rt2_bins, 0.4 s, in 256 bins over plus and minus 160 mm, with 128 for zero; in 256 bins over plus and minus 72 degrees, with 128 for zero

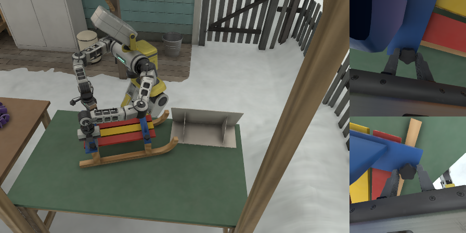R 434 143 166, 0 0 -100, 4 -100 0, 38. L 540 362 164, 0 0 -100, -92 40 0, 33. Base. Camera 824 1370 1318, -47 -55 -69, -77 64 2

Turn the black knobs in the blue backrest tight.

0 128 128 129 128 128 204 143 128 128 128 128 128 125 143 128 128 128
